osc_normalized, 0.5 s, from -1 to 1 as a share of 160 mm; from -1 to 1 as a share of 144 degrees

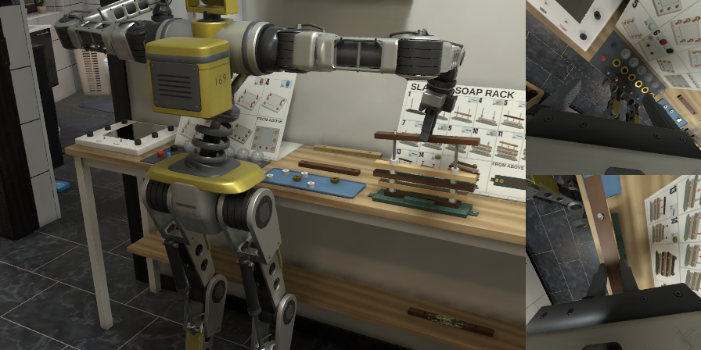R 287 -465 195, 0 20 -98, 100 -2 0, 23. L 320 380 315, 0 0 -100, 48 -88 0, 110. Base. Camera -1189 -851 670, 80 47 -36, 50 -87 -4

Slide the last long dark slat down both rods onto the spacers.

[0.000, -0.002, -0.348, 0.000, 0.000, 0.000, 0.78, 0.000, 0.000, 0.000, 0.000, 0.000, 0.000, -1.00, 0.000, 0.000, 0.000]
